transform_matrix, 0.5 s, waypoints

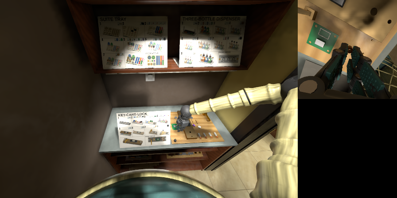R 608 -299 80, 1 0 -100, -98 -20 -1, 11. Base. Camera 134 -6 845, 76 -3 -65, -5 -100 0
matrix: 0.201 -0.980 0.005 0.608 -0.980 -0.201 0.004 -0.299 -0.002 -0.006 -1.000 0.080; gripper: 0.011
base: 0.000 0.000 0.000

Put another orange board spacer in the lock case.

matrix: 0.439 -0.898 0.001 0.714 -0.898 -0.439 0.000 -0.283 0.001 -0.001 -1.000 0.106; gripper: 0.006
